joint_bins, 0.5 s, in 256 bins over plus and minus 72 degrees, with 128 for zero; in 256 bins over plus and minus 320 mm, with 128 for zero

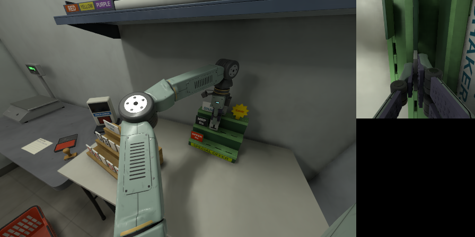R joints 5 114 83 79 68 101 -122, 595 -414 1009, 0 0 -100, 56 -83 0, 4. Torso joints 606. Base. Camera 236 -38 1354, 75 -36 -56, -43 -90 0

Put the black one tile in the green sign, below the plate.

128 128 128 128 128 128 128 40 128 128 128 128
